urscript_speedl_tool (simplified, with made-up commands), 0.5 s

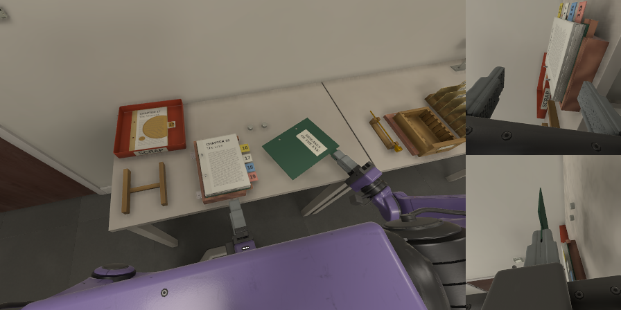R 345 587 333, -57 0 82, 0 100 0, 1. L 5 587 150, -23 6 97, 1 100 -6, 94. Base. Head -12 60. Camera 684, 0 87 50, 100 0 0

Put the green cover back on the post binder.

right: speedl(in_tool([-0.052, -0.022, 0.172, 0.01, -0.67, -0.01]), a=5)
right: rq_move(255)
left: speedl(in_tool([0.000, 0.000, 0.000, 0.00, 0.00, 0.00]), a=5)
left: rq_move(0)
set_base([0.000, 0.000, 0.000])
set_head([0.00, 0.00])
